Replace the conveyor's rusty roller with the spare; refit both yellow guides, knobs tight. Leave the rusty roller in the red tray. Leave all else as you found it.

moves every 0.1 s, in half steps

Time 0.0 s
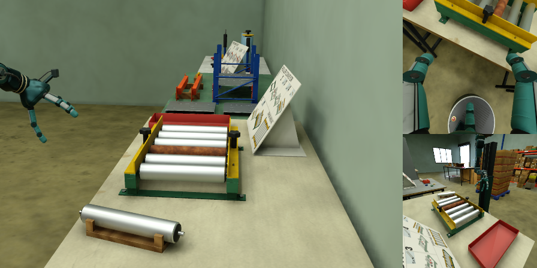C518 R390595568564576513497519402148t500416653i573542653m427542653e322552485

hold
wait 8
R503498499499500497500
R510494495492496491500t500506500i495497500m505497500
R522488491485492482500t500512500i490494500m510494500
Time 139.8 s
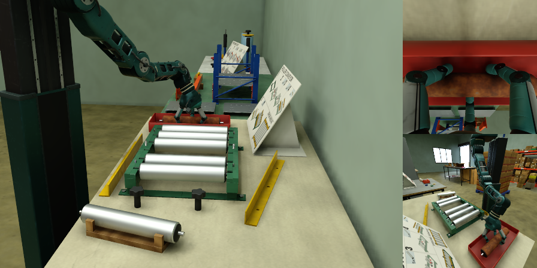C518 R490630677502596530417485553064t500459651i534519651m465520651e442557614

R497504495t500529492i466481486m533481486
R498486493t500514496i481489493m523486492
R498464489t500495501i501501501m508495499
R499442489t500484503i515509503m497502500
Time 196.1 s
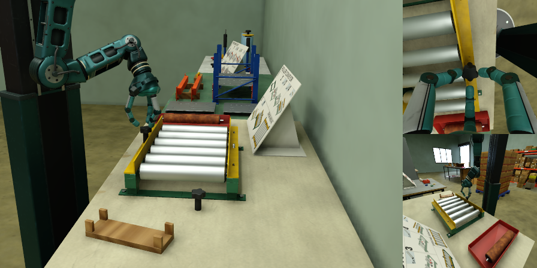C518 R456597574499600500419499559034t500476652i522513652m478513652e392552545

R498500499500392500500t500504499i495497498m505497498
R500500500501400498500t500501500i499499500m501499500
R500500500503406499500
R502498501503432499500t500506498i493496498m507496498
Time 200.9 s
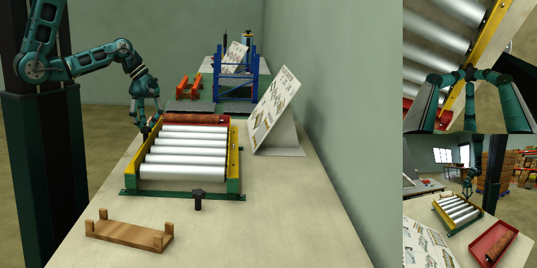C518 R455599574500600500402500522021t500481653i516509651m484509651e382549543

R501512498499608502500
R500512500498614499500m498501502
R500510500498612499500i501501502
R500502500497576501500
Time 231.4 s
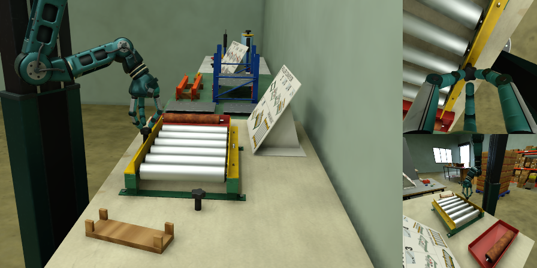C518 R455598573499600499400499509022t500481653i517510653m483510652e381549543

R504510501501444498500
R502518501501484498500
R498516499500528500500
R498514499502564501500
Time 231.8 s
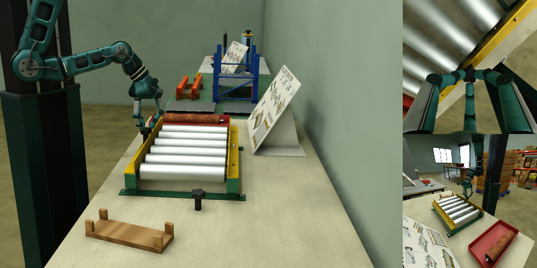C518 R456600573500600499400500493022t500481653i516509651m483510653e379548545

R500512500502586501500
R499512502500602500500
R501512503500610500500
R501512503500614500500i501501502
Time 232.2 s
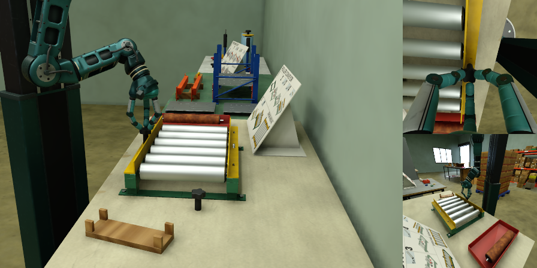C518 R455600573500600500418500558022t500481653i516509651m483510653e389551544

R501508503500598500500
R501498503498556499500
R501490503500502500500i502501503
R502492501500446500500
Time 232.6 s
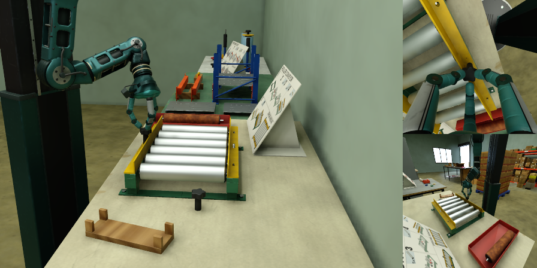C518 R456599574500600500447500585023t500481653i517510653m483510653e396553548

R499496497500408500500i500500499
R497498497500392500500
R499498497501392498500
R500500500501400498500
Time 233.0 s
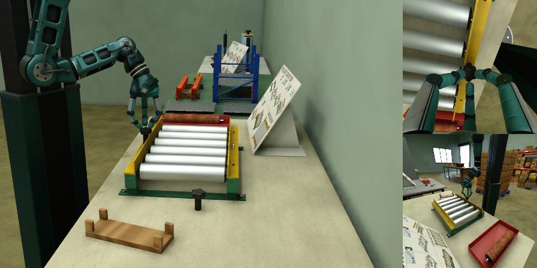C518 R455599573499600499404499528022t500481653i517510652m483510653e385550543

R501500503503410499500
R504508501503442499500
R503518499
R498516499500524500500
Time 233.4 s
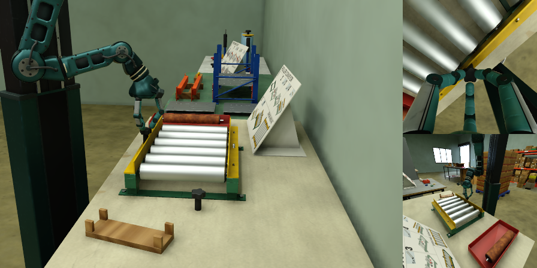C518 R456600574500600499401500485022t500481653i517510651m483510653e377548546

R498512499500562500500i500500501
R500512500500584500500i500500502
R500512500500600500500
R499512502500610500500
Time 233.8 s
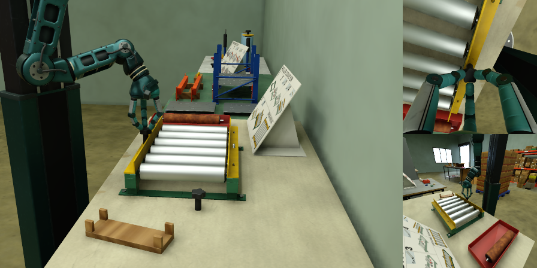C518 R456600573500600500404500529022t500481653i516509651m483510653e386550543

R501512503500614500500i501501503
R501512503500602500500i502501503
R501512503500560500500
Ri503502503
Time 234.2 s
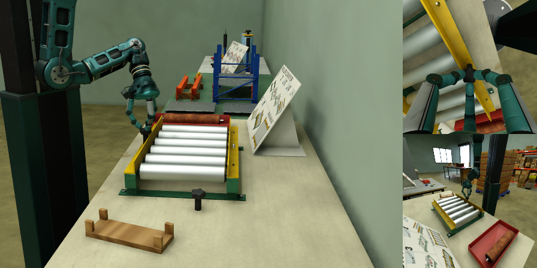C518 R455600573500600500450500587021t500481653i515509651m483510653e396553548

hold
Ri504502504
R504508501498502499500
R504498501i505503504
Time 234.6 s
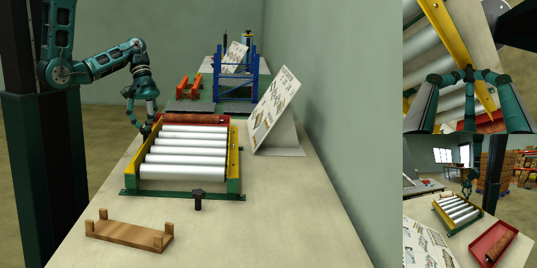C518 R455600573499600500451500587021t500481653i515508652m483510653e396554549

R504492501500490500500
R502494501500454500500i505503502
R498496499501420498500i502501500
R496498499501404498500i499499498
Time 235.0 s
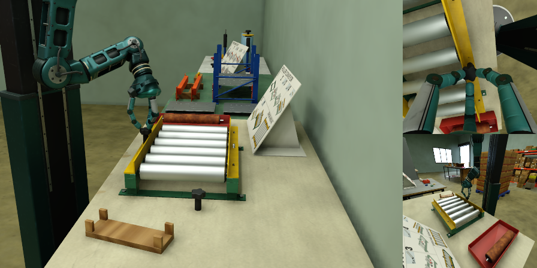C518 R456599574499600499426500567024t500481653i519511655m483510653e392552545

R499498497503402499500i497499498
R500500500503402499500
R502502501501414498500
R504510501501448498500
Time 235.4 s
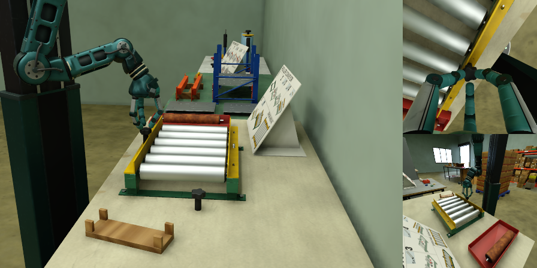C518 R455599573499600499400499505023t500481653i517510653m483510653e381549544

R502518501501492498500
R498516499500540500500
R498514499502578501500
R501512503502596501500
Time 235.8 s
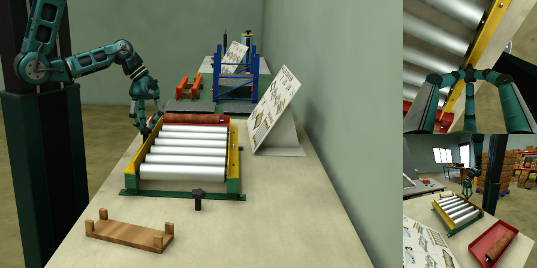C518 R455600573500600499403500524022t500481653i516509651m483510653e384549543

R501512503500602500500
R501512503500602500500
R501512503498596499500
R501510503498562499500i502501503
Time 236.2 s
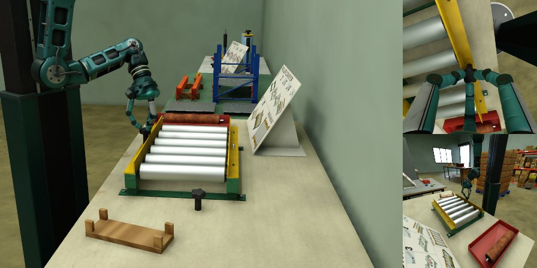C518 R455600573499600500442500582022t500481653i516509651m483510653e394553547

R503510503500526500500
Ri503502503m501499500
hold
Rt500497499i507504503m499501499
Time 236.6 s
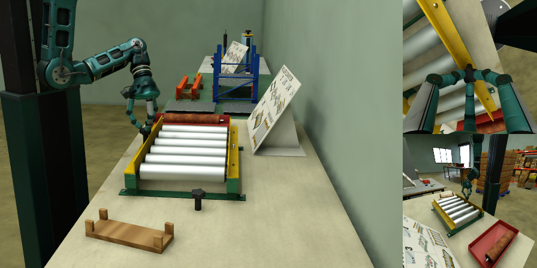C518 R455600573499600500451499587021t500481653i515509651m483510653e396554549

R502500501t500490499i513507503m493504499
R502490501499496497500t500486499i518510503m489506499
R502490501498464499500t500491500i518510502m491505500
R500494500500428500500t500497501i505503500m496502501
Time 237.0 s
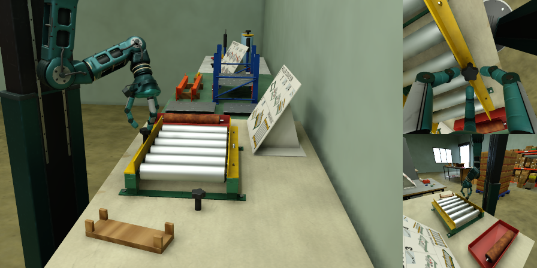C518 R456599574499600500442500581048t500468652i530517654m474515652e395553548

R498498499501410498500t500501501i497498499
R498498499503406499500
R498500499503406499500i496498499
R500502500501412498500
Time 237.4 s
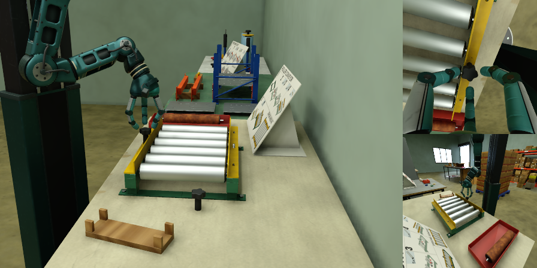C518 R455599573499600500404499527046t500469653i528516653m473515653e384550543

R502512501501444498500
R502524501
R500526500
R501518498
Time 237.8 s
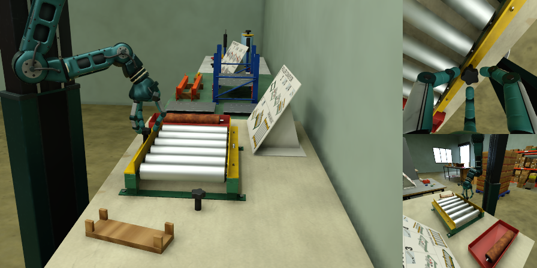C518 R455602574500600499400500502045t500469653i527516653m473515653e380548543

R501510498
R500504500500500500500
hold
hold
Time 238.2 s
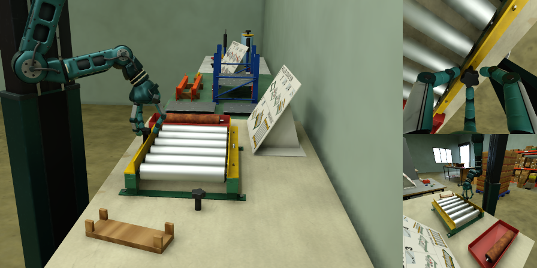C518 R456604574500600499400500502045t500469653i527516653m473515653e380548544

Rt500503500i497498500m503498500
Rt500505500i495497500m505497500
Rt500505500i495497500
Rt500505500i495497500m505497500
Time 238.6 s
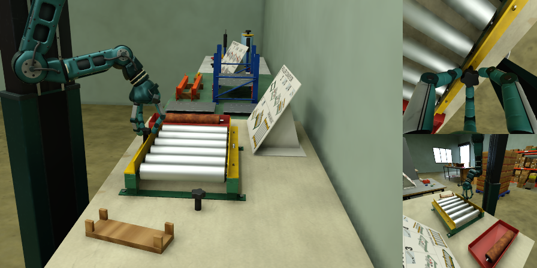C518 R456604573500600499400500502036t500474653i524514653m477513653e380548544

Rt500505500i500500499m502499500
R500500500t500505500i500500499m500500499
Rt500506498i490494496m509495496
Rt500517491i474485487m524486487
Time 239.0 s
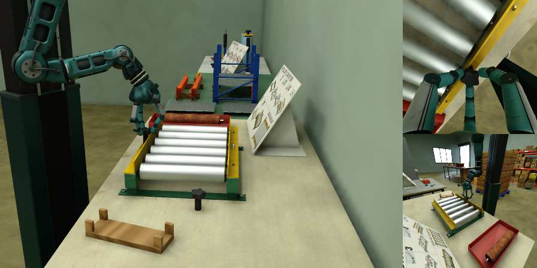C518 R456604573500600499400500502033t500477653i523513653m478512652e380548544

Rt500522488i469482482m530483482
hold
R500498500500504500500m528484483
R502498501500528500500t500523488i470483482m529484482
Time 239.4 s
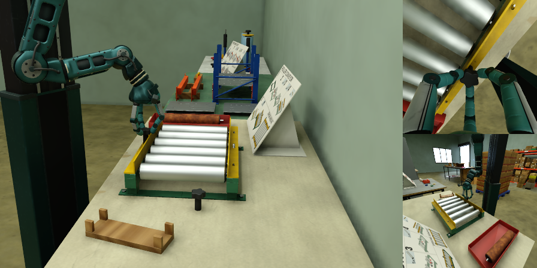C518 R455604573500600500400500506030t500477652i521512652m480512652e380548543

R502498501500554500500t500522488i472484483m527485483
R502498501501568498500t500525487i468482480m531483480
R502498501500572500500t500528484i465480476m534481476
R500498500500574500500t500530482i463479473m537479473
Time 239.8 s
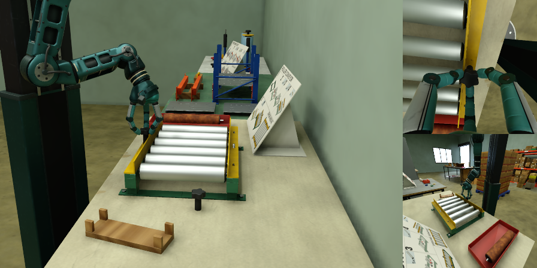C518 R455604574500600500414499551030t500478652i521512652m480512652e387550543

R502498501498574499500
R502498501498574499500
R500498500500568500500
R501498498499544502500
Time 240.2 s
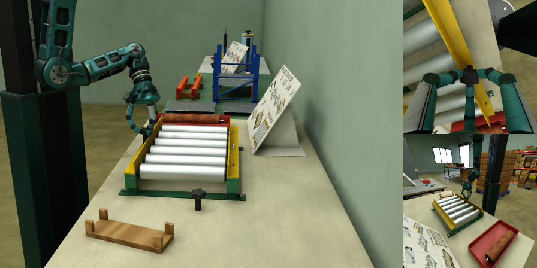C518 R456604574500600500448500585029t500477652i520512652m481511652e394553547

R499498497499520502500
hold
hold
R499498496t500525487i472483482m527484482
Rt500509497i490494496m510494496
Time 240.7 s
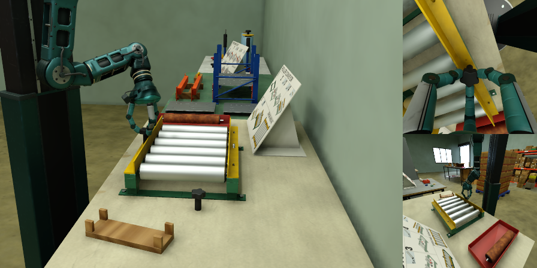C518 R456604574500600500450500587030t500476652i520512652m481511652e396553548

Rt500499500i500500501m500500501
Rt500499500i501500500m499500500
Rt500499499i501501499m499501499
Rt500498500i501501499m499500499
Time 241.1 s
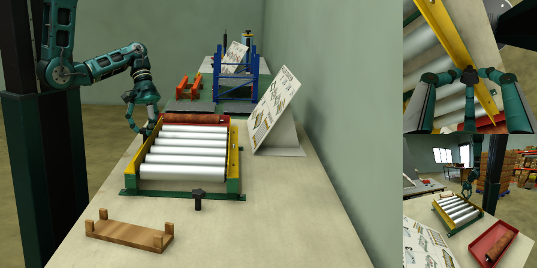C518 R456603574500600500452500588035t500474652i522513652m478513653e396553548

Rt500494500i504502499m496502499
R500500500t500495500i505503500m495503499
Rm495503500
Rm497502500
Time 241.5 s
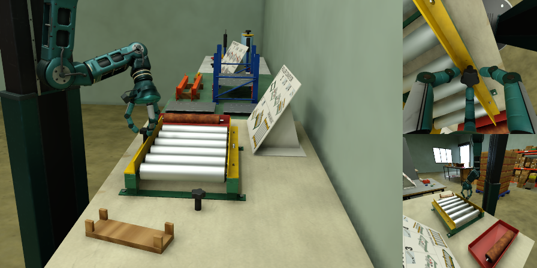C518 R456603573500600500452500588046t500469652i527516652m473516652e396553548

hold
Rm500500501
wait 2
R500482500
R500464500500498500500
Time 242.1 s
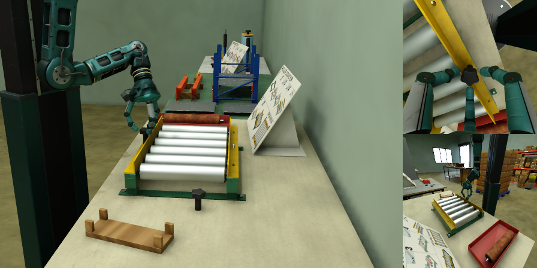C518 R456601574500600500452500588047t500469652i527516652m472516653e396554548

R500450494503494497500
R501448490506494496500
R499478497500500500500
R500512506495506503500
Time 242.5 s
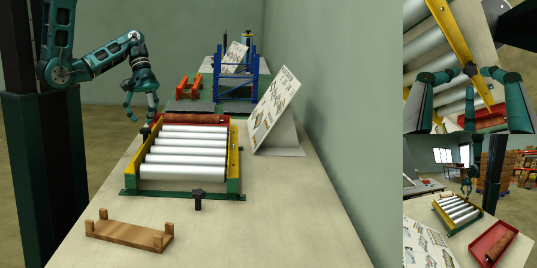C518 R455594573501600501451500587047t500469652i527516652m472516653e395553548

R499518508
R501508504499502502500
hold
hold
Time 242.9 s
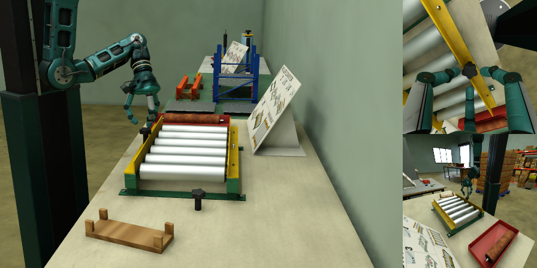C518 R456596574500600500452500588047t500469652i527516652m472516653e397554549

R508496484500502500500
R520494465500504500500
R535492440500508500500
R546492421501512498500
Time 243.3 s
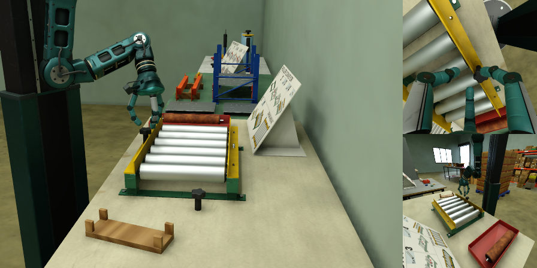C518 R461595564499600501456499590047t500469652i527516652m472516653e396554552

R554498409501514498500
R556504405498516499500
R556510403498516499500
R556514403498516499500
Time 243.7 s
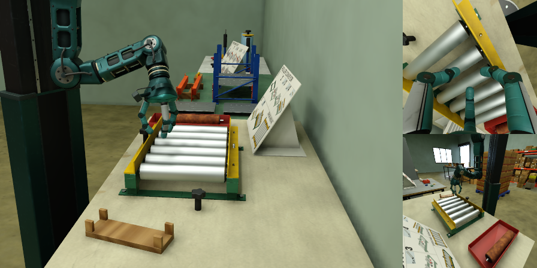C518 R472596544500600502466498594047t500469652i527516652m472516653e401555559

R556516403498516499500
R556516403498516499500
R556518405498514499500
R557522407498514499500
